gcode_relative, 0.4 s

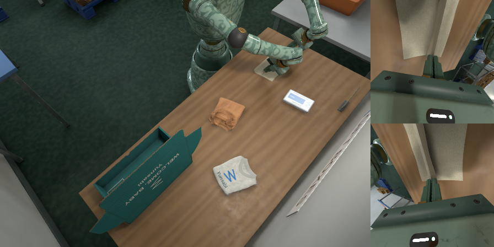R 496 -109 48, -52 -1 -85, 85 0 -52, 2. L 494 120 50, -53 -1 -85, -85 0 53, 2. Base. Camera 877 -1020 1128, -39 29 -87, 71 70 -9

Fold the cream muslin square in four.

T1 G91 G1 X4.7 Y-0.1 Z-5.1 A0.4 B0.8 C0.0 S0.1
T2 G91 G1 X4.2 Y0.6 Z-4.1 A0.3 B0.5 C-0.5 S0.0
